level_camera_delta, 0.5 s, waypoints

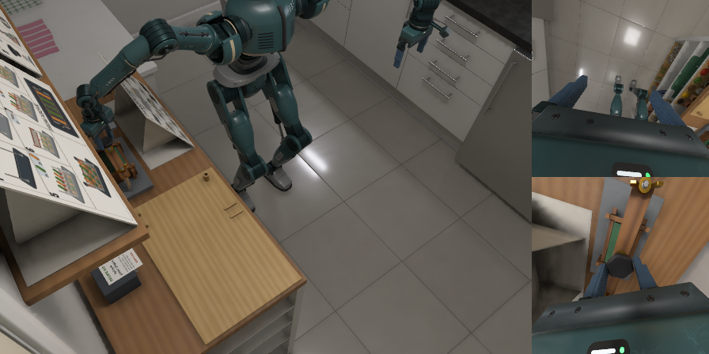R -540 1220 1034, 0 100 0, -43 0 -90, 45. L 482 1012 1231, 0 100 0, -76 0 -65, 110. Base. Camera 1403, 1 81 59, 100 -1 0

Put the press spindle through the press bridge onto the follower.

R500512500500500500490 L500500500
